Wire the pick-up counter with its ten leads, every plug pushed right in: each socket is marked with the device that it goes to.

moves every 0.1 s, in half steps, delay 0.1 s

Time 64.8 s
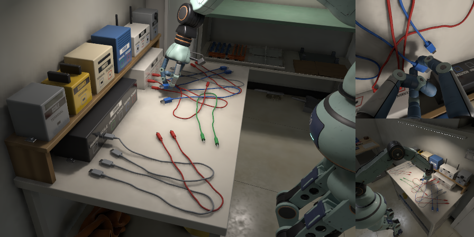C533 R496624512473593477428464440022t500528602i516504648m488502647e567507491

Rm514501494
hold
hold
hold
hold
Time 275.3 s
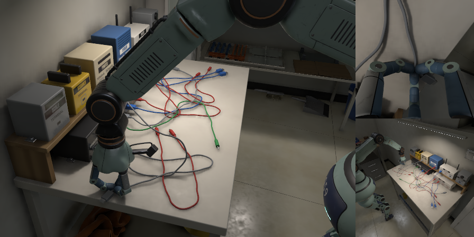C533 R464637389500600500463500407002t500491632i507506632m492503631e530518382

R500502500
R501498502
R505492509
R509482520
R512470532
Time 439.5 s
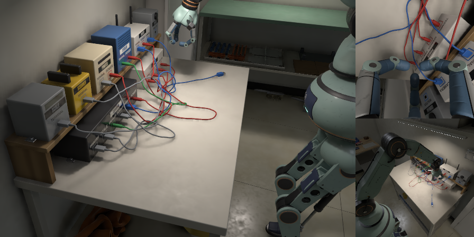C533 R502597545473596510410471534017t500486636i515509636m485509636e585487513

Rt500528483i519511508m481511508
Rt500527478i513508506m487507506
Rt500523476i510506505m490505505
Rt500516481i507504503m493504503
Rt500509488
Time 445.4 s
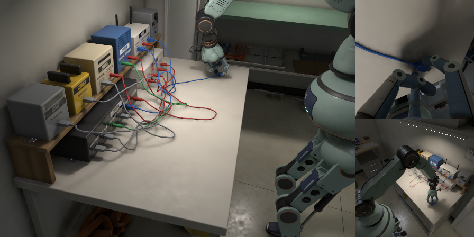C533 R547633558530593519579464549035t500528603i521512647m479512647e574505523

Ri496498501
Ri496497501m504497501
Ri496497501m504497501
Ri496497500m504497500
Ri495497499m505497499
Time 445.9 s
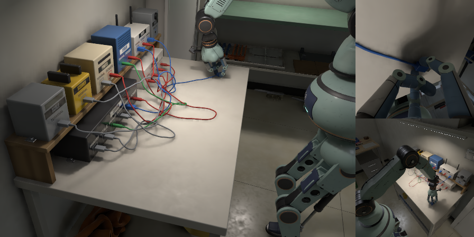C533 R547633558530593519579464549026t500528603i516508649m485508649e574505523

Ri494497499m506497499
Rm505498500
hold
Ri495499499
hold
Ri494499498
R500502500m505499498
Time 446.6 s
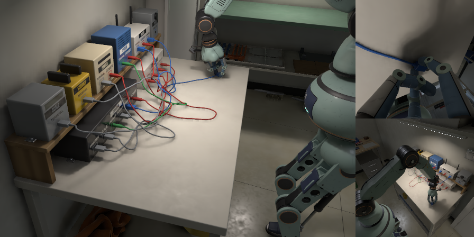C533 R547633558530593519579464549025t500528603i515508650m486508650e574505523

R497496499
R495488498
R492474496
R489464493
R489464493
R492474496
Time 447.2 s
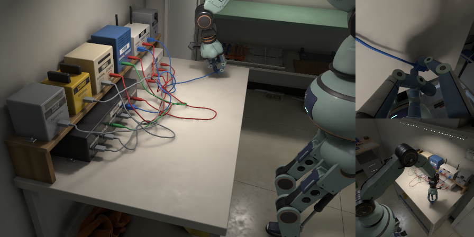C533 R545627556530593519579464549025t500528603i515508650m486507650e576501521

R496486499
hold
hold
Ri493497497m507497497
Ri483492490m516492490
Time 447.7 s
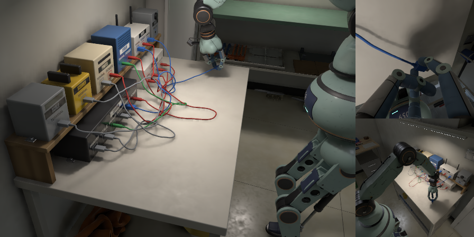C533 R544624556530593519579464549024t500528603i515507650m486507650e577500520

hold
Ri484495492m515495492
Ri485499493m515500494
hold
Rm514501494
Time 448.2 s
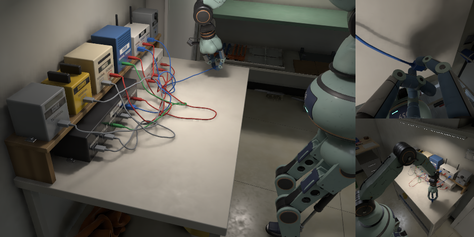C533 R544624556530593519579464549021t500528603i514503648m486502647e577500520

hold
hold
R500498500
R496488506498494501500
R492474514498484501500
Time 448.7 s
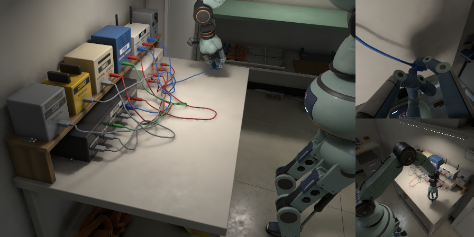C533 R544623557529594519578465551022t500528603i514503647m486503647e577499520

R484452525500468500500
R478430533501454502500
R475420537501450502500
R471420538502446499500
R469428539501444497500
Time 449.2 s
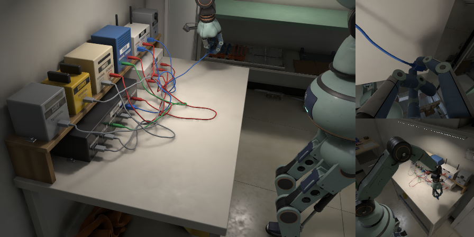C533 R538605566518594530551465578022t500528603i514503647m486503647e585490518

R470442534497444497500
R469464526488442496500
R467484521484440497500
R466498517482438498500
R465502515481436501500
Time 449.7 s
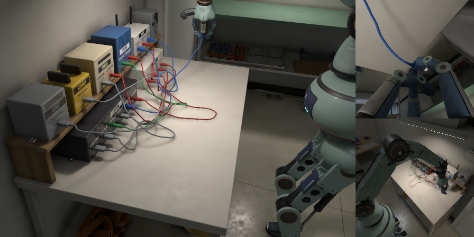C533 R529596573504597526500474597022t500528603i514504647m486503647e588488521

R465504515485436505500
R466504517490436508500
R467504514495436508500
R465504515497436510500
R465504515502438512500
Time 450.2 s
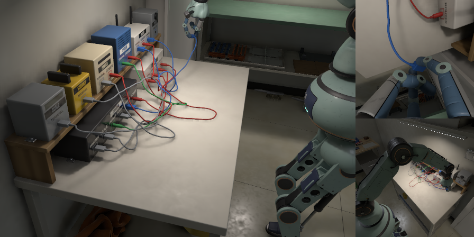C533 R518597577486598514446480582022t500528603i514504647m486503647e588490526

R467504514505436513500
R466504512509438514500
R464504513514440514500
R464504513518444515500
R462506514519450512500
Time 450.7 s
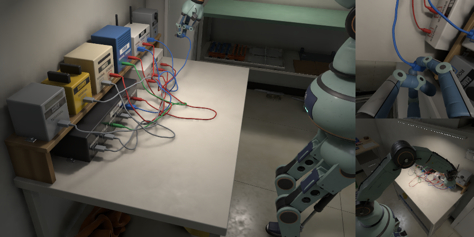C533 R508598580467594511414465538022t500528603i514504647m486503647e588493530

R454506515514464510500
R446504515508478505500
R442506515505490502500
R445506514
R461504510
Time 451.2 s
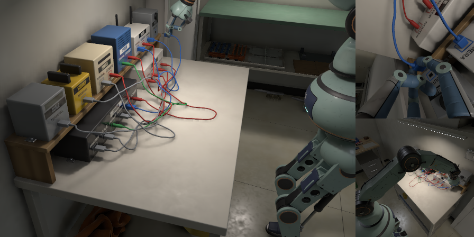C533 R494600585461591512411459519022t500528603i514504647m486503647e581503533

R475502507
R489500504
hold
hold
R503496514493500498500
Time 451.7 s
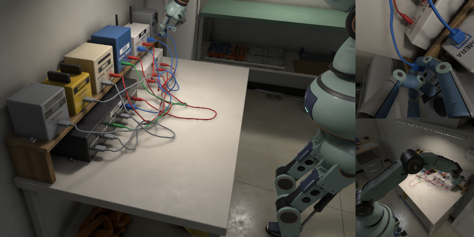C533 R491600586461591512411459519022t500528603i514504647m486503647e580506534

R503496526488500496500
R502498529489500498500
R497498522491500499500
R498500513
R499500504
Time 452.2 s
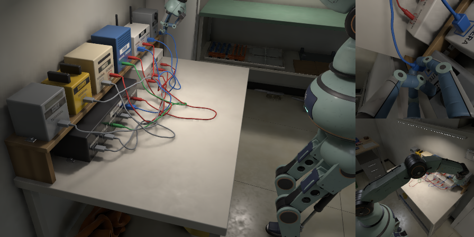C533 R491599591463593504410463522022t500528603i514504647m486503647e579512539

hold
hold
R498500501500498500500
R494500500502496499500
R492500501
